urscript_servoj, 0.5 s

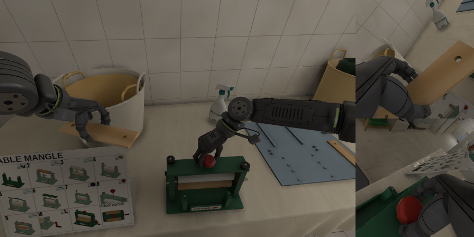R joints 101 48 -113 102 129 -57 -70, 454 -133 219, 0 -1 -100, -28 96 -1, 44, tips 12 11 104, 20 68 105, 5 68 105, -8 34 53, -18 33 48. L joints 135 62 -116 128 89 -62 46, 450 180 382, -1 -1 -100, -93 36 0, 47, tips 13 -10 104, 20 -70 105, 5 -70 105, -8 -36 47, -18 -35 43. Torso joints 746. Base. Camera 139 -6 664, 77 -6 -63, -7 -100 0
servoj([1.7620, 0.8458, -1.9671, 1.7795, 2.2594, -0.9922, -1.2174]) # right
rq_move(115) # right
set_thumb([0.012, 0.011, 0.104]) # right
set_index([0.020, 0.068, 0.105]) # right
set_middle([0.005, 0.068, 0.105]) # right
set_ring([-0.008, 0.034, 0.053]) # right
set_little([-0.018, 0.033, 0.048]) # right
servoj([2.3534, 1.0847, -2.0304, 2.2315, 1.5507, -1.0765, 0.8106]) # left
rq_move(106) # left
set_thumb([0.013, -0.010, 0.104]) # left
set_index([0.020, -0.070, 0.105]) # left
set_middle([0.005, -0.070, 0.105]) # left
set_ring([-0.008, -0.036, 0.047]) # left
set_little([-0.018, -0.035, 0.043]) # left
set_torso([0.746])
set_base([0.000, 0.000, 0.0000])

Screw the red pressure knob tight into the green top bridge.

servoj([1.9946, 0.9474, -2.2367, 2.1825, 1.2532, -0.5889, 0.5555]) # right
rq_move(163) # right
set_thumb([0.014, 0.026, 0.103]) # right
set_index([0.019, 0.059, 0.105]) # right
set_middle([0.005, 0.059, 0.103]) # right
set_ring([-0.008, 0.034, 0.050]) # right
set_little([-0.017, 0.033, 0.045]) # right
servoj([2.3527, 1.0817, -2.0303, 2.2301, 1.5499, -1.0760, 0.8121]) # left
rq_move(154) # left
set_thumb([0.014, -0.029, 0.101]) # left
set_index([0.019, -0.061, 0.104]) # left
set_middle([0.005, -0.061, 0.103]) # left
set_ring([-0.008, -0.035, 0.047]) # left
set_little([-0.018, -0.035, 0.042]) # left
